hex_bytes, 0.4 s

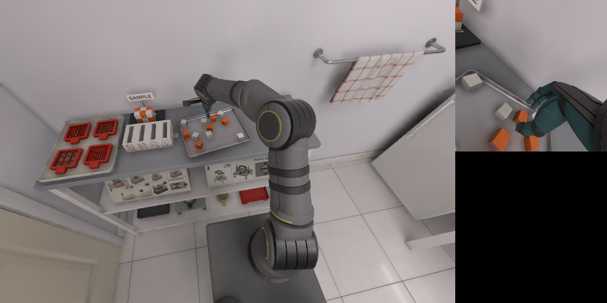R -83 521 594, 1 100 -1, -7 1 100, 38, tips 12 14 105, 18 65 105, 4 64 105. Base. Camera 596, 0 81 59, 100 0 0

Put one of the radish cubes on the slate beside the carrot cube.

8AC7F982A7F87FD80D86C800800800800800800800800800800800800
